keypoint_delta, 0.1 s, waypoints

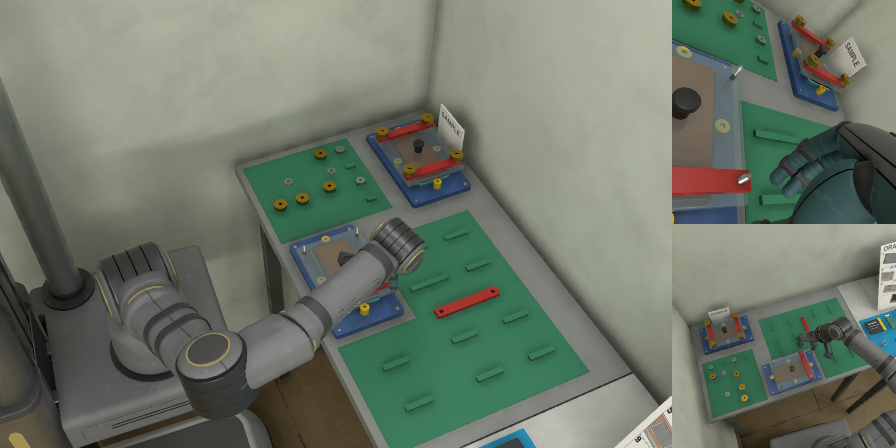R 101 1044 808, -2 100 -6, 31 6 95, 30, tips 12 18 105, 18 61 106, 3 60 106. Base. Camera 1923, 0 75 66, 100 0 0

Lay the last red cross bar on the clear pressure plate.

R531502496477502518518500493t500500500i500500500m500500500
